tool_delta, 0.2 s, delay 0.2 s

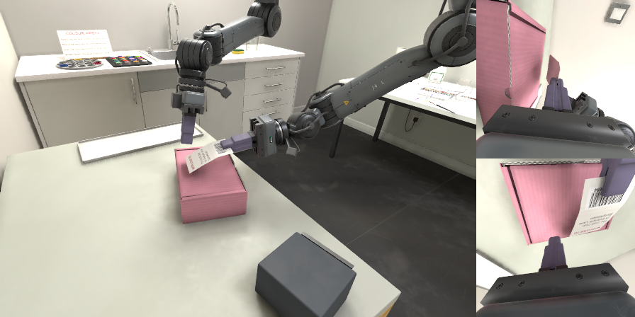R -124 312 617, -11 96 -28, 37 -22 -90, 0. L -18 304 568, -94 16 -30, -16 -99 -5, 0. Base. Camera 441, 2 51 86, 100 -4 0

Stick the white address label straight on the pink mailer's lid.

R498500501504500514501 L488493508500494501499 B500500500
